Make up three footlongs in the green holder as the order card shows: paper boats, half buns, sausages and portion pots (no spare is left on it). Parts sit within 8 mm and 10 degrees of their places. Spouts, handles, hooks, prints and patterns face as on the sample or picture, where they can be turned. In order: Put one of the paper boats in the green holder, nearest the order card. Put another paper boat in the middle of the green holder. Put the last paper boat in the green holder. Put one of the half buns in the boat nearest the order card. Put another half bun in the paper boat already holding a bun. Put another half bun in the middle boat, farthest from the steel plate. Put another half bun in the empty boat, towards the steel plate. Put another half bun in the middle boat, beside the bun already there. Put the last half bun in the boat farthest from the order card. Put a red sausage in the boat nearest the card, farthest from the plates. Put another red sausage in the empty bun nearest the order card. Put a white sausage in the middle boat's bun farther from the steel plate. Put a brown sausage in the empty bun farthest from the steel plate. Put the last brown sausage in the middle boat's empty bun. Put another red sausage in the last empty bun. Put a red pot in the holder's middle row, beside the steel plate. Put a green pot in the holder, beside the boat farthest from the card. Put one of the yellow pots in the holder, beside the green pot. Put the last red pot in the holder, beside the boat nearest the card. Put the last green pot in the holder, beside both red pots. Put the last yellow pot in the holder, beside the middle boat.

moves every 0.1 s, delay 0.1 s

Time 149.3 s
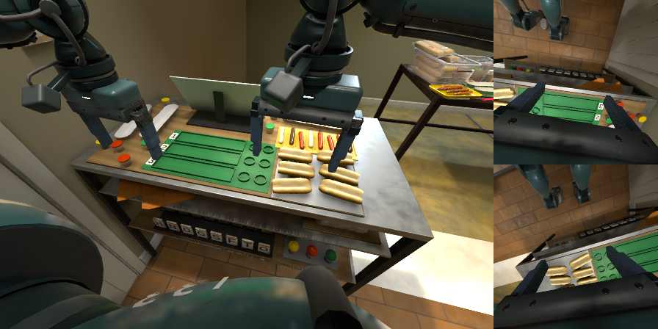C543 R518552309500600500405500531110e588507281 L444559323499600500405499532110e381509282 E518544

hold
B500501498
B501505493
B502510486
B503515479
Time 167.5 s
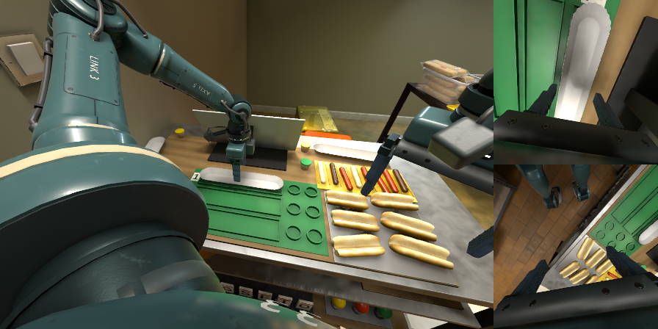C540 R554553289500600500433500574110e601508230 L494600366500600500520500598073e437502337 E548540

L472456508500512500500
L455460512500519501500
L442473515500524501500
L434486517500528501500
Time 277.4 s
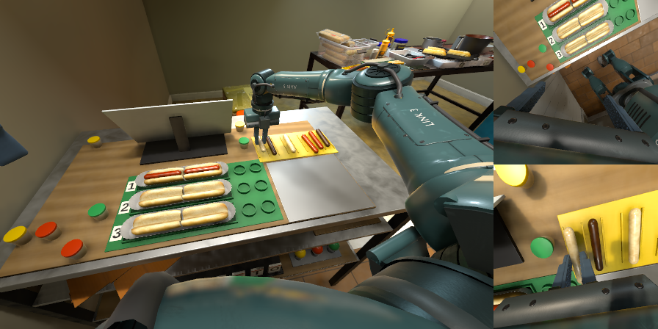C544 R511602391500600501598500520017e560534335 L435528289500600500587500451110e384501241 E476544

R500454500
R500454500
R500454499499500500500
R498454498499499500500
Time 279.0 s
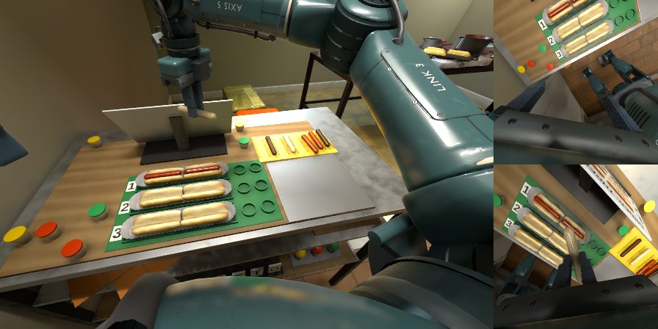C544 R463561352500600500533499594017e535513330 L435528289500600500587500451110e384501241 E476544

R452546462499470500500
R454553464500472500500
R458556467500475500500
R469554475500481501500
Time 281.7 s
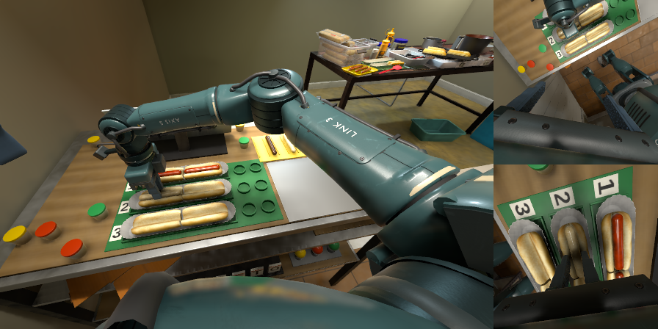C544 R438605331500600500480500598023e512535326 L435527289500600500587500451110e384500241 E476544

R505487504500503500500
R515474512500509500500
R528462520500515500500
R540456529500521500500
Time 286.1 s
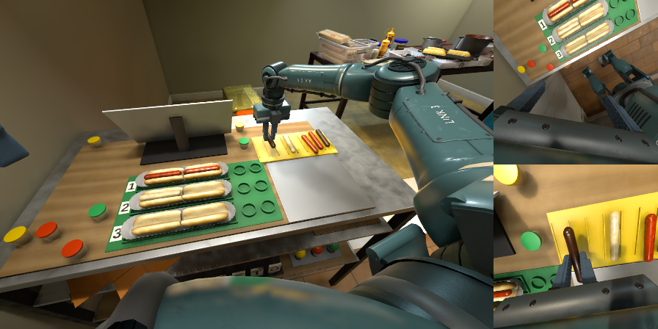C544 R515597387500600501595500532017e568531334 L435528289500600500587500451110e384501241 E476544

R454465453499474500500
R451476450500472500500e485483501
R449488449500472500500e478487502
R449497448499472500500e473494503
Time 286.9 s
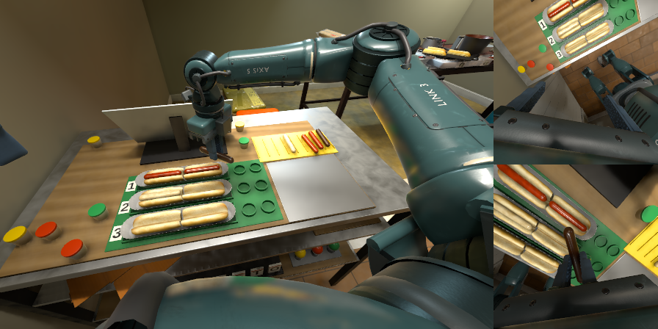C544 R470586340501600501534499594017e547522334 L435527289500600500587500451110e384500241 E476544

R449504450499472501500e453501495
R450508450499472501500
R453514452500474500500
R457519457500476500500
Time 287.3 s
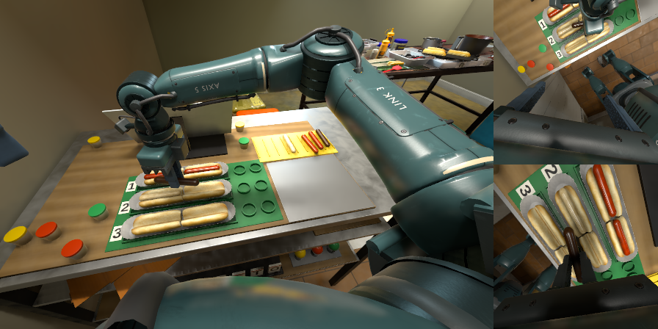C544 R451590321501600500499500600017e526524331 L435528289500600500587500451110e384501241 E476544

R469523468500483501500
R481523481500490501500
R492520492500495500500
R498516498
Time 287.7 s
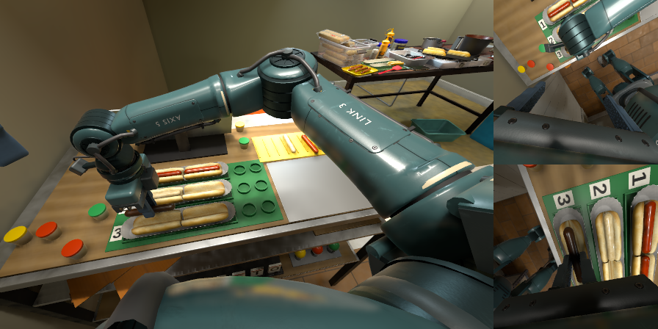C544 R442599311501600500480500598017e515530327 L435528289500600500587500451110e384501241 E476544

R500510501
R501504501
R500501500
hold
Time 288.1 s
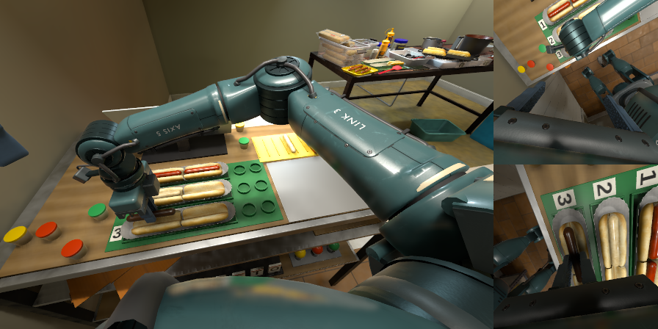C544 R442602311500600500480500598017e514531327 L435528289500600500587500451110e384501241 E476544

R500500500
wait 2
R500501500
R500503500
R500506500
R499507500
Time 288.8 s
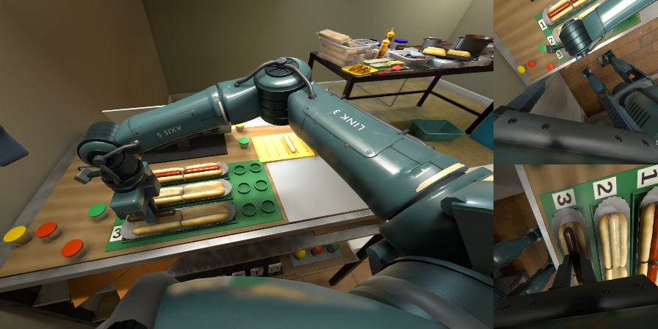C544 R442603311500600500480500598017e514532327 L435528289500600500587500451110e384501241 E476544

R499506500
R500504500
R501503500
R500502500500500500506
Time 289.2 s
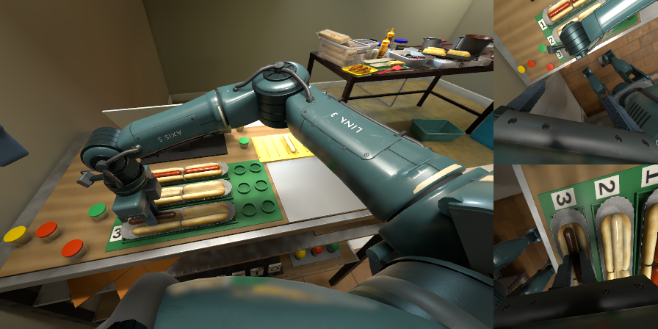C544 R442605311500600500480500598017e514533327 L435528289500600500587500451110e384501241 E476544

R500501501
hold
hold
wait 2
R501494499500503500500
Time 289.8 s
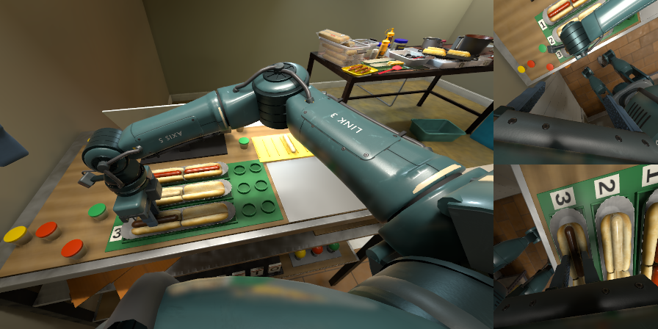C544 R442605312500600500480500598023e514533327 L435528289500600500587500451110e384501241 E476544

R504487498500506500500
R510476495500515500500
R515469492500522500500
R514476493500520500500
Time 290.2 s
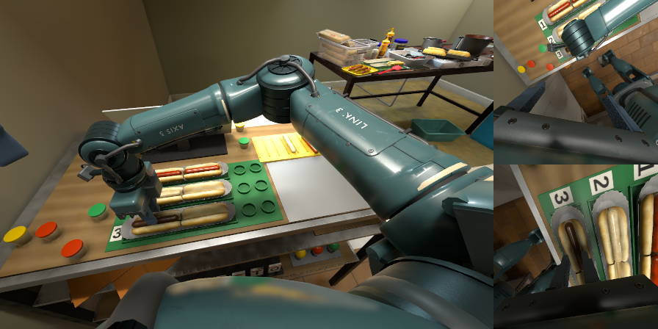C544 R445598310500600500496500600023e518527328 L435528289500600500587500451110e384501241 E476544

R509488495500514500500
R504496497
R501498499500502500500
hold
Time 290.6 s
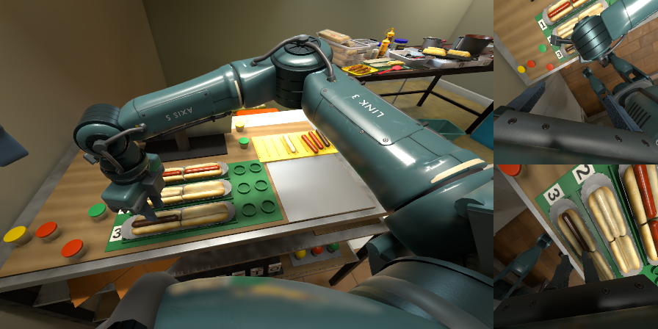C544 R448593308500600500514500599023e520525329 L435528289500600500587500451110e384501241 E476544

hold
hold
B499496500
B498488500
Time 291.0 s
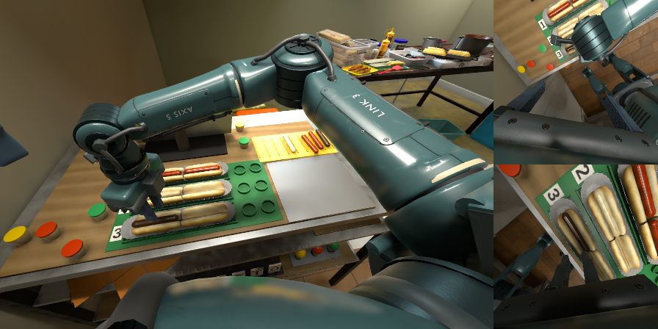C544 R448593308500600500514500599023e521525329 L435528289500600500587500451110e384501241 E476544

B496480500
R502500501 B495474499
B494471499
B494469499
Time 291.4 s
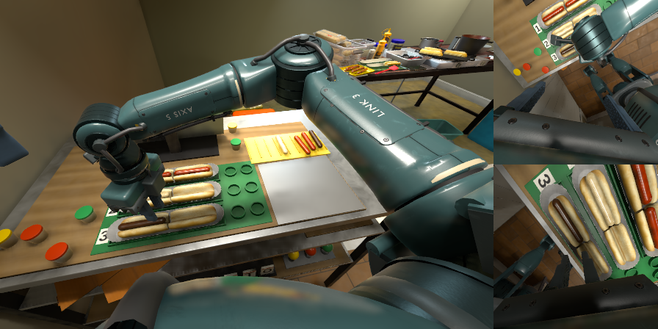C544 R448593308500600500514500599023e519525328 L435528289500600500587500451110e382501241 E476544

B494470500
B495473500
B496479500
B497486500
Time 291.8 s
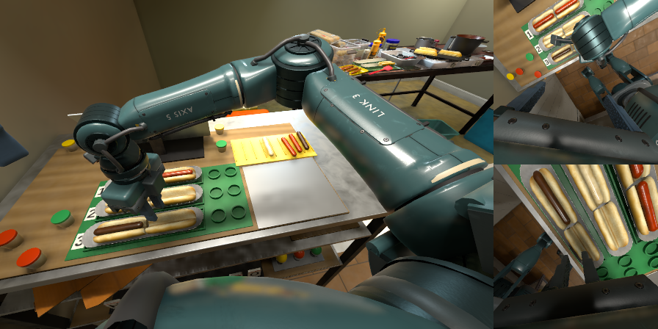C544 R448593308500600500514500599023e520525329 L435528289500600500587500451110e384501241 E476544

hold
hold
hold
hold
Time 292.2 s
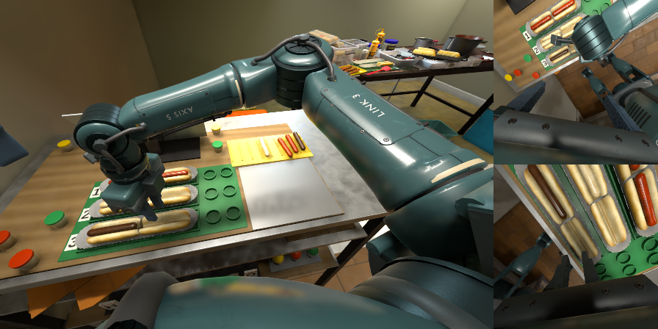C544 R448593308500600500514500599023e521525329 L435528289500600500587500451110e384501241 E476544

hold
hold
hold
E501500
E516500
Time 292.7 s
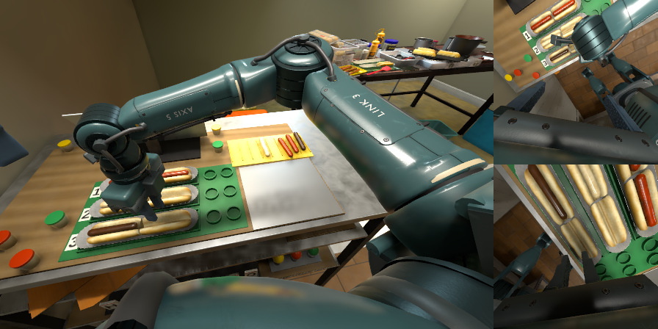C544 R448593308500600500514500599023e520525329 L435528289500600500587500451110e384501241 E476544

E544500
E572500
E586500
E577500
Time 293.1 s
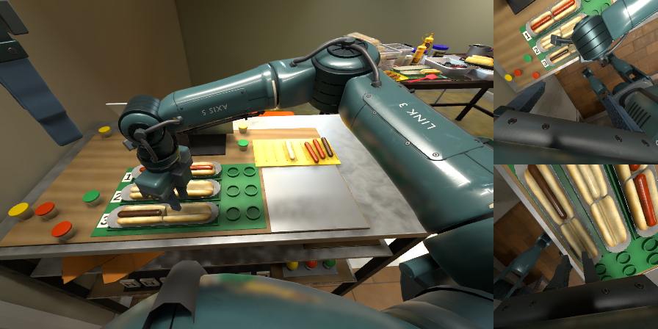C544 R469593318500600500537500593023e543525321 L451528302500600500573500432110e390501269 E490544

E550500
hold
hold
hold
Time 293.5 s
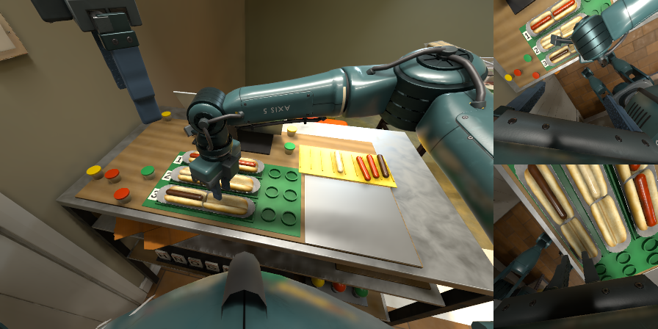C544 R484593322500600500552500585023e558525312 L465528310500600500560500420110e398501287 E500544

hold
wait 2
R504500501500501500500
R512500504500503500500
R528500509500508500500
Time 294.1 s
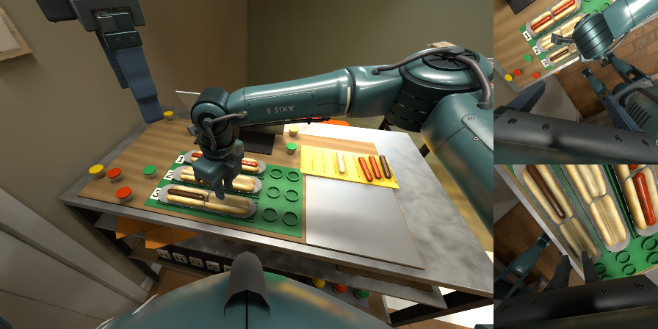C544 R488593324500600500555500583023e561525312 L465528310500600500560500420110e399501287 E500544

R544500514500513500500
R556500518500516500500
R563500520500518500500
R566500521500518500500
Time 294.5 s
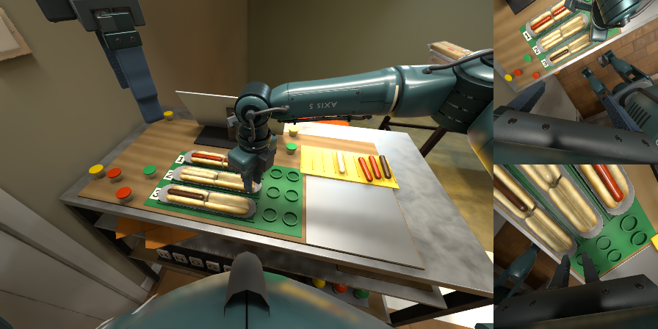C544 R513593332500600500574500567023e581524308 L465528310500600500560500420110e399501287 E500544

R567500521499518500500
R567501521499519499500e543500478
R566501521500519499500e538500477
R566500522500519500500e534502477
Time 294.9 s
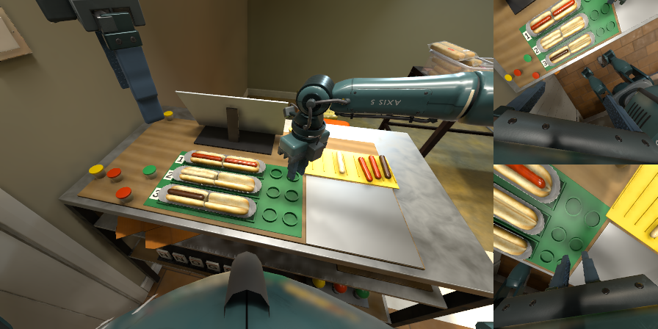C544 R542593342500600500590500544023e601525299 L465528310500600500560500420110e399501287 E500544

R566500521500519500500
R566500521500518500500
R566501521500518499500
R566502522500519499500
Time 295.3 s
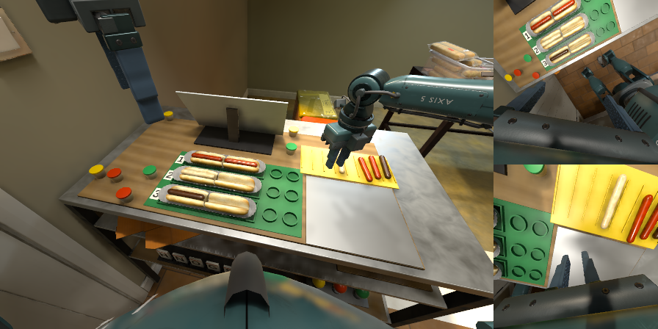C544 R571593351500600500599500516023e612528290 L465528310500600500560500420110e399501287 E500544

R566504522500519499500
R566508522500519500500
R565513521500518500500e500506501
R563516521501517499500
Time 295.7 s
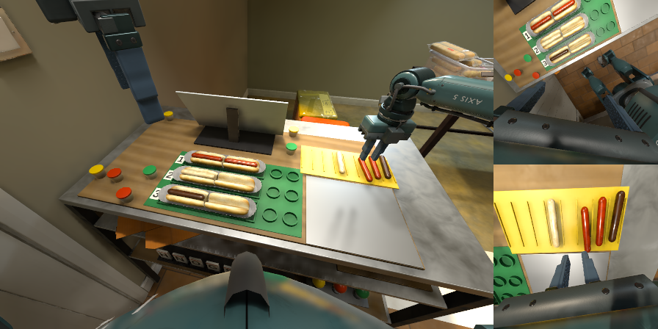C544 R596597360499600499600501492023e615531287 L465528310500600500560500420110e399501287 E500544

R556518520501516499500
R541519514500512499500
R524517509500507499500
R510513505
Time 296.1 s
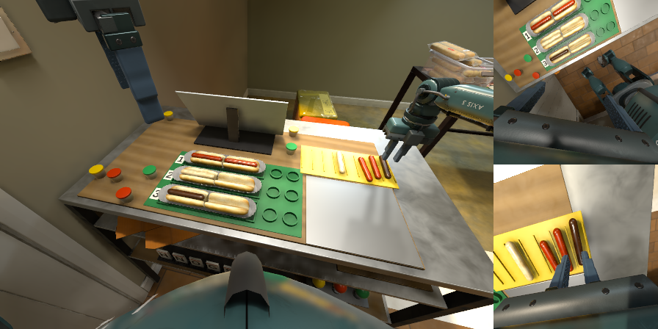C544 R615604366500600499596500473023e610536292 L465528310500600500560500420110e399501287 E500544

R503510502
R500506501501500500500
R499503501
hold
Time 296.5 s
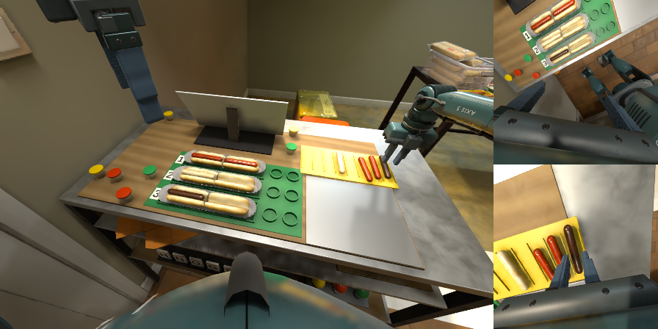C544 R616607366500600500596500473023e610538292 L465528310500600500560500420110e399501287 E500544

hold
hold
R499501501
R499503501
R499505501
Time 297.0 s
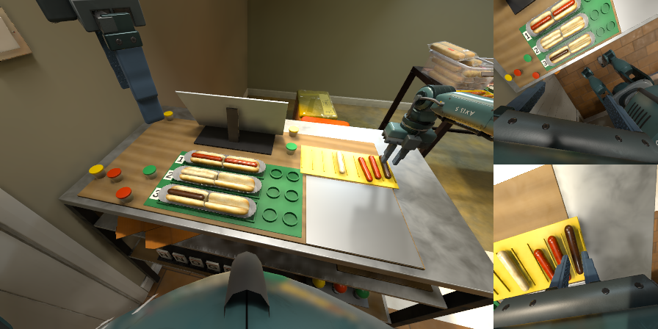C544 R616608367500600500596500473023e610538293 L465528310500600500560500420110e399501287 E500544

R499507502500499500500
R499509501
R500511500
R500509500
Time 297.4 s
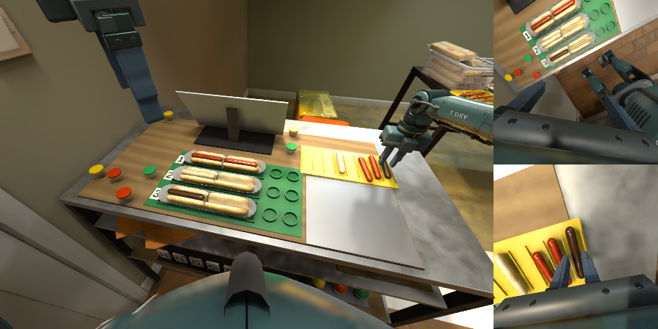C544 R615612367500600500597500474023e609540294 L465528310500600500560500420110e399501287 E500544

R500507500500500500497
R500503500
R500500500
R500499500500500500496
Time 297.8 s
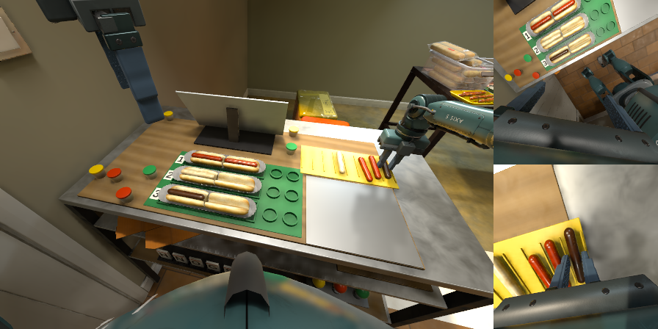C544 R615613367500600500597500474019e608541294 L465528310500600500560500420110e399501287 E500544

hold
R500500500500500500497
hold
hold
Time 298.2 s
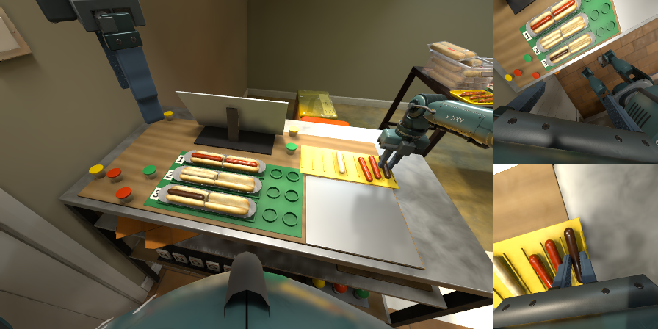C544 R615613367500600500597500474017e608541294 L465528310500600500560500420110e399501287 E500544

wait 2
R500495500
R498487500
R491473499500497500500
R481462497500493500500
R464456494500486500500
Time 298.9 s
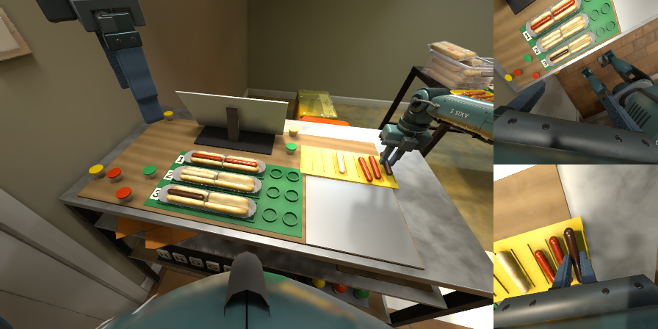C544 R611603367500600500598500479017e611535292 L465528310500600500560500420110e399501287 E500544

R447457491500480500500
R436465490500477500500
R431476489499475500500e492483504
R430488489499474500500
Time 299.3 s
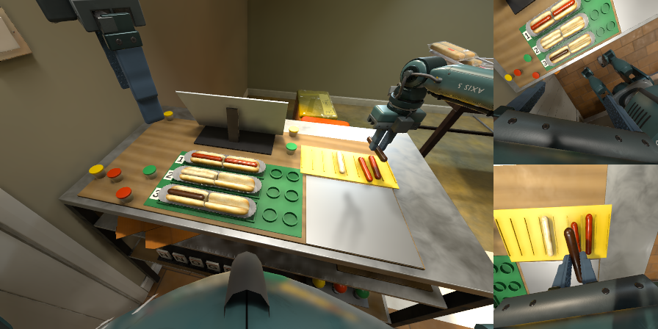C544 R589588363500600501600500507017e611527291 L465528310500600500560500420110e399501288 E500544

R431496489499474501500
R430500489500474501500
R430500489500474501500
R431500489500474500500
